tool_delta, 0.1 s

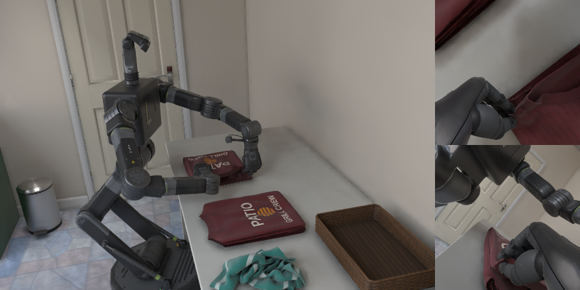R -142 818 1629, -17 73 66, -19 -68 70, 0, tips 14 38 124, 23 51 126, 2 49 126, -12 47 121, -27 88 110. L 76 820 1690, -17 73 66, -18 -68 71, 0, tips 14 -38 125, 23 -51 126, 4 -52 126, -12 -47 122, -27 -49 109. Base. Camera 1667, -2 38 93, 100 7 0

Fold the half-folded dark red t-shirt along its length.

R501492500499500500500t505531485i496481491m503490494r500500500l500501500 L500493499499500500500t505468484i496520491m501511494r500500500 B500500500
